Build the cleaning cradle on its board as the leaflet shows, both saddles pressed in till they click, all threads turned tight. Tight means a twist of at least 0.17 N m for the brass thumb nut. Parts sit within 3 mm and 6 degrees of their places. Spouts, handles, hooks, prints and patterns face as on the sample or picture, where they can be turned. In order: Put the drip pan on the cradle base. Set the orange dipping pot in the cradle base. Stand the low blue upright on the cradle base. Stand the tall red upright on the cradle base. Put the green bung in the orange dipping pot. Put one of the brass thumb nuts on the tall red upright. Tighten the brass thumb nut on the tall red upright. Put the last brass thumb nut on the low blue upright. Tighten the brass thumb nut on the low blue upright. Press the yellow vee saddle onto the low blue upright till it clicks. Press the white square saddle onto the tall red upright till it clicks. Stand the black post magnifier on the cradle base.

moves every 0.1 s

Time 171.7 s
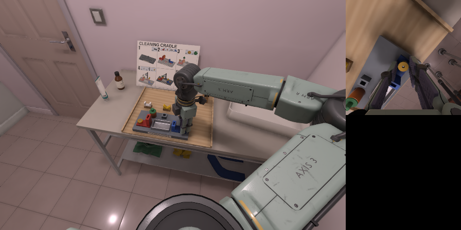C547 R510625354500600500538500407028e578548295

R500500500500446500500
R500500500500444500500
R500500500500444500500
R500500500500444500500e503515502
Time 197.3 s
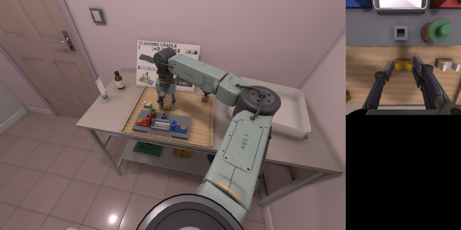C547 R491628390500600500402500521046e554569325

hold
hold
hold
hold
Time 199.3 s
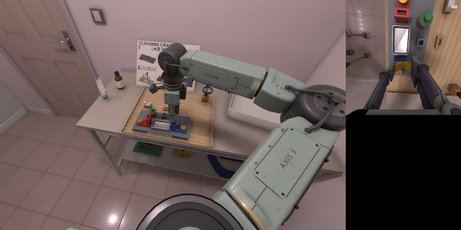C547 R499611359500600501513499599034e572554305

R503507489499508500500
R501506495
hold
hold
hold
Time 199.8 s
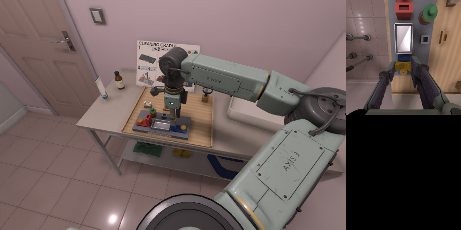C547 R500613356500600500520500598034e573554304

hold
R500501500
R501503500
R501504500
R500505500
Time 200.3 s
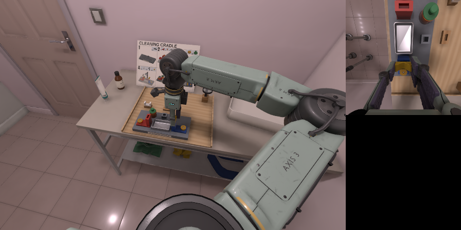C547 R500615356500600500520500598034e574554304

R500506500
R500506500
hold
hold
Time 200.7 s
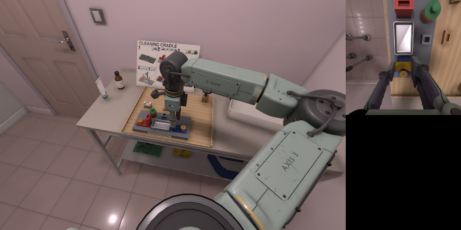C547 R500617356500600500520500598034e574555304

R500500500
hold
R500501500
R500506500
R500511500
R500510500
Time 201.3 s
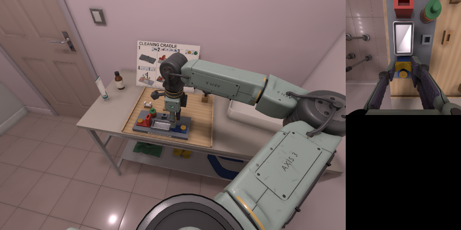C547 R500617356500600501520499598034e574556304

hold
hold
R500505500
R500501500
R500500500
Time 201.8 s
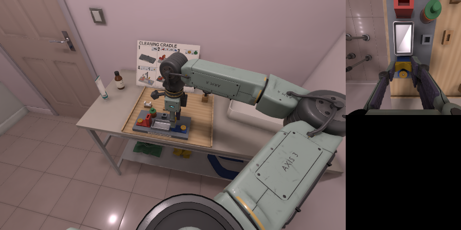C547 R500617356500600500520500598034e574556304

R500500500500500500513
hold
hold
hold
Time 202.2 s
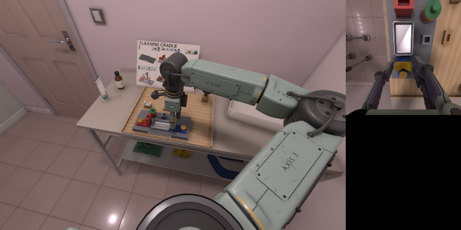C547 R500617356500600500520500598048e574556304

R500498500
R500490500
R499481501500501500500
R493477508500505500500
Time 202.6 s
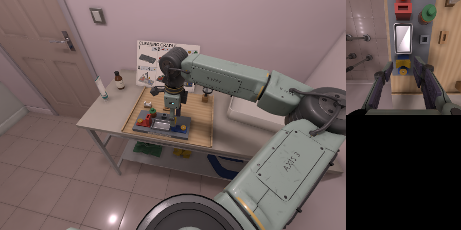C547 R500612356500600500522500598048e574554304

R486477516500511500500
R478483526500521500500
R472490534500529500510
R468496538500536500500
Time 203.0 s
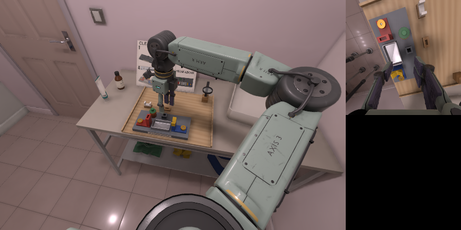C547 R490605368500600500553500585052e564548312

R468501538500539500500
R468506537501540500500
R468510537501541500500
R470516536501540500500
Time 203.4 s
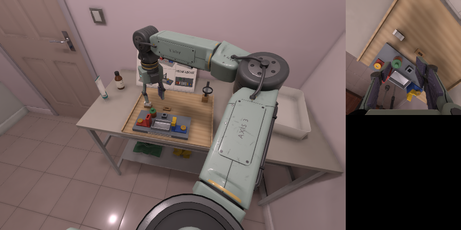C547 R478607382500600499588500547058e547546325

R471521534501540500500
R477525527501537500500
R484527519501533500500
R491524511501524500500
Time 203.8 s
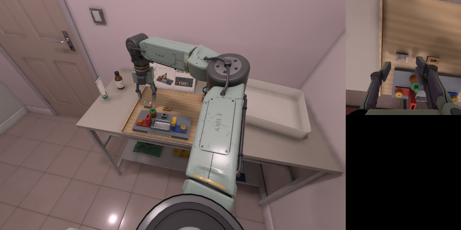C547 R467619395500600499599499489058e532551332

R497517505501514500500
R499509502501507500500
hold
hold
hold
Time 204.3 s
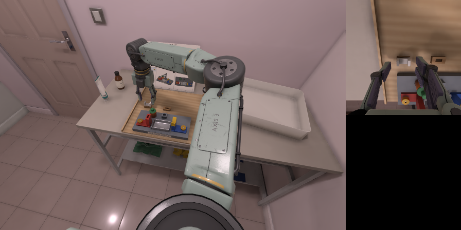C547 R466622396500600500598500480058e531553333

R500508499
R500515499
R500515499
R501510500500500501470
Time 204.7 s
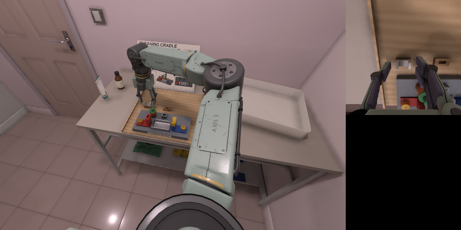C547 R466626395500600500598500480058e531555334

R501506500
R500504500
R499502500
hold
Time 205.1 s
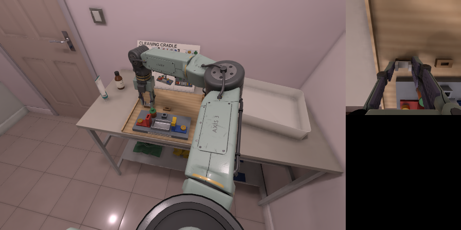C547 R466628395499600500598501480040e532556334

hold
hold
hold
R500495500500500500490
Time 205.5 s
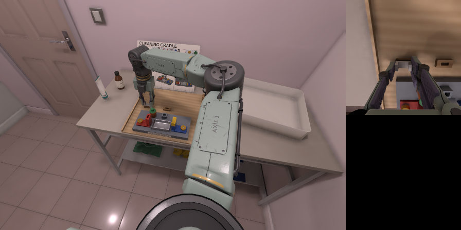C547 R466628395499600500598501480035e532556334

R500490499500499500500
R501481496500494500500
R502475492500488499500
R503474485500478499500
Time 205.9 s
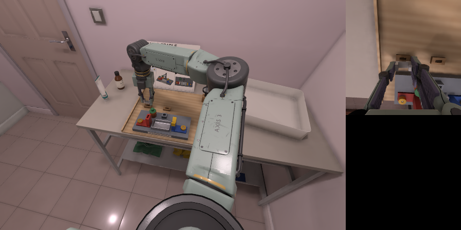C547 R467621394500600500599500489034e533552333

R503476480500468500500
R504479476499461500500
R505482474499458500500
R505485472499457500500
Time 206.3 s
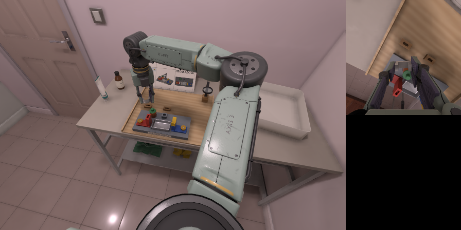C547 R468612384500600500591500542034e540548328

R505486471500456500500
R504489470500456500500
R505492469499459499500e517505492
R505496469499465499500
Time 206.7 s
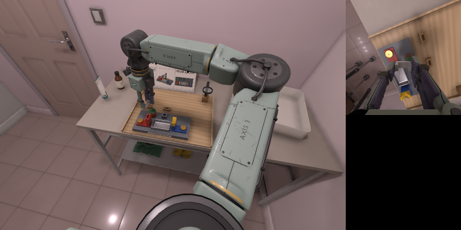C547 R470607372500600501554499584034e548548324

R505500471499472500500
R503506479499483500500
R501510489499492500500
R500508497
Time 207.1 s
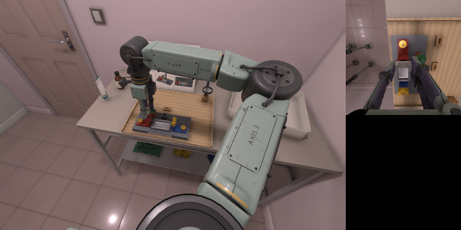C547 R472608362500600500521500598034e553550322

R500503500
hold
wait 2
R501502501
R502504501
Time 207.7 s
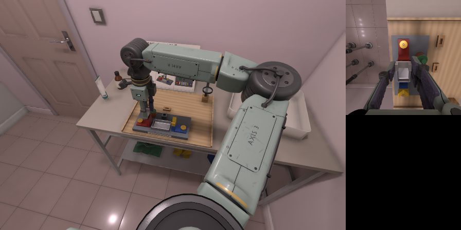C547 R472609362500600500520500598034e553550322

R501505501
R500505500
R500505500
R500504500
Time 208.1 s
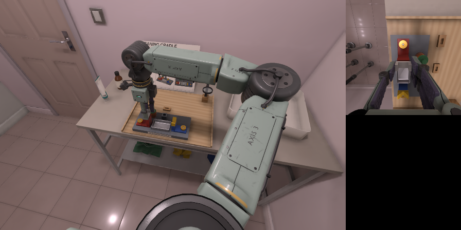C547 R472611362500600500520500598034e553551322

hold
R500501500
hold
hold
R500506500
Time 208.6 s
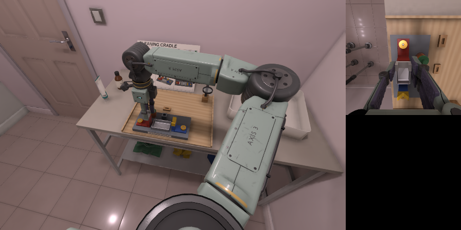C547 R472612362500600500520500598034e553552322

R500511500
R500510500
hold
hold
R500505500
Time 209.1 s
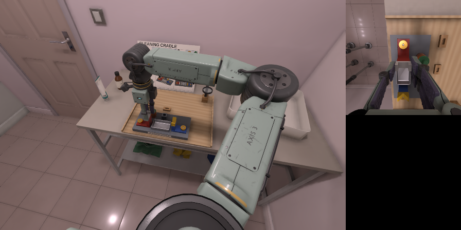C547 R472613362500600500521500598034e553552323

R500501500
R500500500
R500500500500499500513
hold
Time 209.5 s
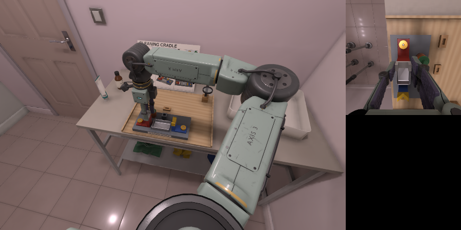C547 R472613362500600500520500598036e553552322

hold
hold
hold
hold
R500498500
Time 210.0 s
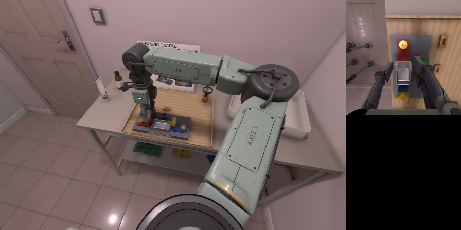C547 R472613362500600500520500598048e553552322

R500490500
R502481501500501500500
R510476507500504500500
R520476513500508500500
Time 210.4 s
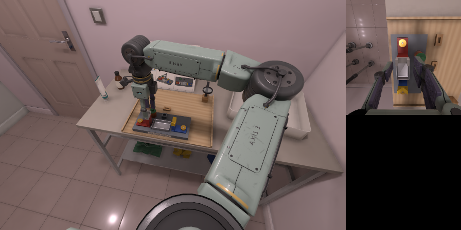C547 R474606363500600500522500598048e554549321

R531479520500515500500
R538484524500522500486
R543487528501527500500
R543490528501527500500
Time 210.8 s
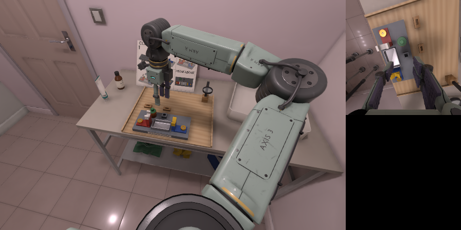C547 R489598373500600500550500587042e559545315

R543493527500528500500
R544494528500529500500
R544495528501529499500
R545496529501529499500
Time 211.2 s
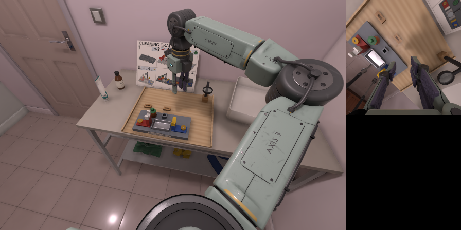C547 R508596385500600500581500558034e562544312

R544498528501528500500
R543499528501528500500
R544500529501528500500
R543502529501528499500
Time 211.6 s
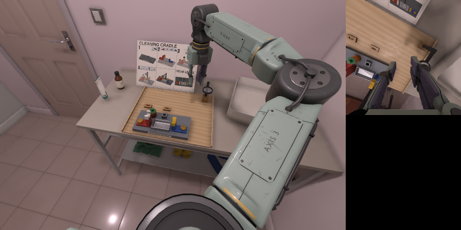C547 R527595397499600501598500520034e561544313

R539504526501527499500
R535506523501525500500
R524508515501517500500
R513509509500510499500
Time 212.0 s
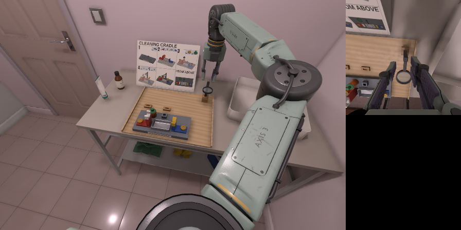C547 R541597406499600501599501485034e558547317

R505506505500505499500
hold
hold
hold
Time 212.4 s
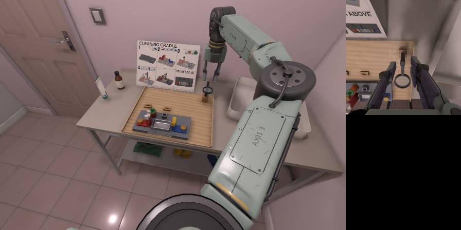C547 R543599407500600501598500481034e557548318

R499509500
R498517500501501500500
R499520500
R499517499
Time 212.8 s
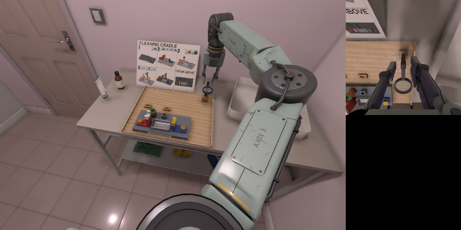C547 R542604407500600502598500480034e559550317

R500513500
R500510500500500500473
R501506500
R501504500
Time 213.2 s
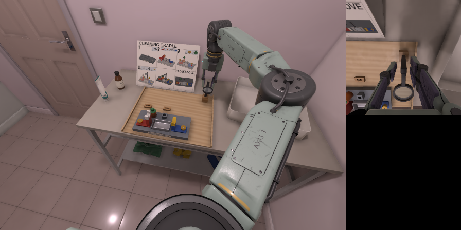C547 R542608407500600502598500480031e560552317

hold
hold
hold
hold
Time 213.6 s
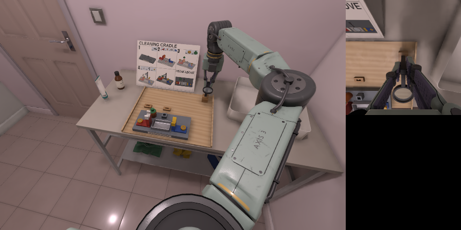C547 R542609407500600502598500480012e560552317

hold
R499490500
R499479500
R499472499
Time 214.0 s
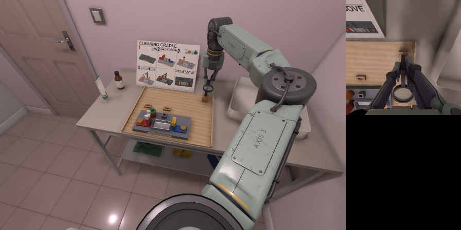C547 R542605407501600502598500480011e559550317

R499471499
R496471497
R491471494
R475481485499500500500
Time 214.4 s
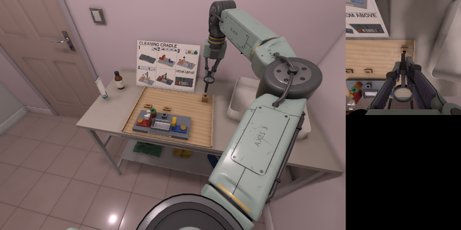C547 R540593406500600502598500480011e557545317

R460492476
R454499471
R451501469
R452504470
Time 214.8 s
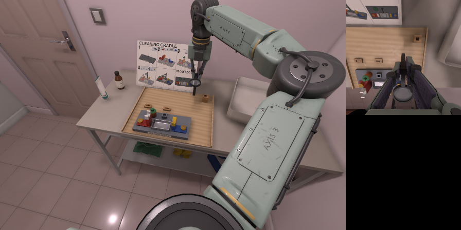C547 R525591396501600502598499480011e560540312

R451506471e502507502
R451507471498501501500e500510505
R453508472e496504506
R455510473
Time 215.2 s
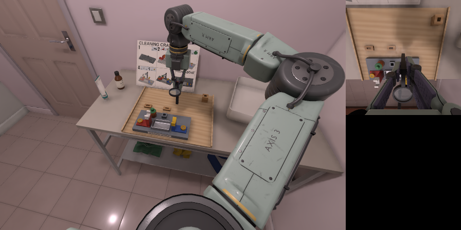C547 R501594382500600501598500479011e559541313

R461511476
R474513484
R485512491
R495507497
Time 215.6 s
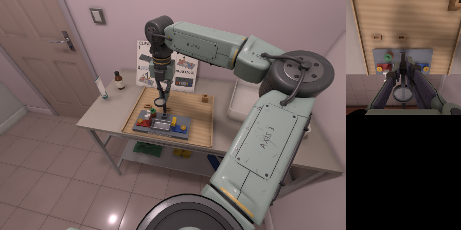C547 R489599375500600500598500479011e557541315

hold
hold
R500500500
R500501498
R500503496500499499500
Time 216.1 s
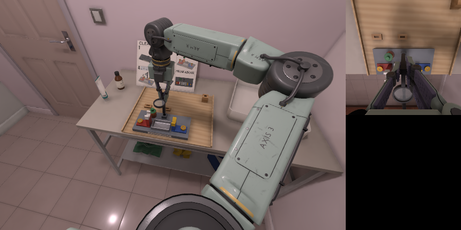C547 R489600374500600500598500479011e557542315

R500504497
R500504499
R500505500
R500505500
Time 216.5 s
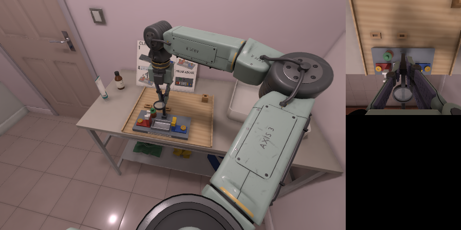C547 R489601373501600500598499480011e558542315

R500505500
R500506500
R500506500
R500505500
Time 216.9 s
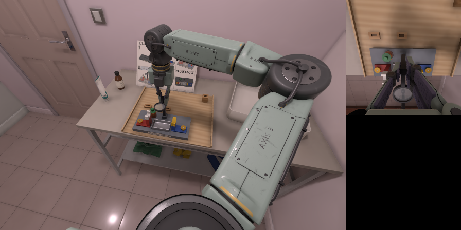C547 R489604373501600500598499480011e558543315

R500505500
R500505500
R500505500
R500505500
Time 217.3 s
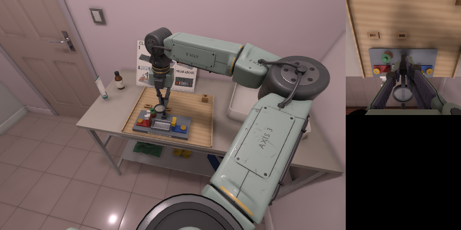C547 R489606373501600500598499480011e558544316

R500505500
R500505500
R500505500
R500505500
